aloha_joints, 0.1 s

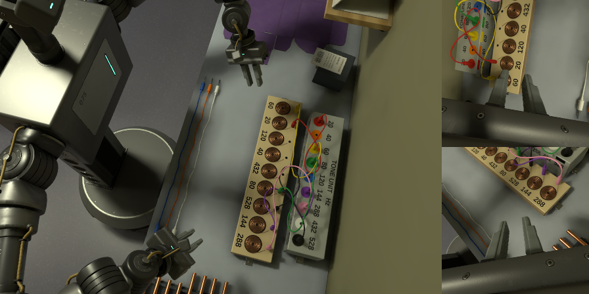R joints 105 74 -92 127 -55 10 95, 479 -303 212, 38 55 -75, 82 -57 0, 22. L joints 111 46 -94 124 -64 -2 72, 528 186 224, 40 -37 -84, -89 6 -45, 22. Torso joints 669. Base. Camera 572 -389 1138, -9 35 -93, 97 26 0
[1.932, 0.808, -1.646, 2.165, -1.123, -0.034, 1.260, 0.20, 1.840, 1.297, -1.611, 2.217, -0.964, 0.180, 1.654, 0.20, 0.669, 0.000, 0.000, 0.000]

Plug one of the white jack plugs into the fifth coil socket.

[1.916, 0.677, -1.654, 2.177, -1.104, -0.055, 1.413, 0.20, 1.840, 1.301, -1.611, 2.208, -0.963, 0.188, 1.645, 0.20, 0.667, 0.000, 0.000, 0.000]
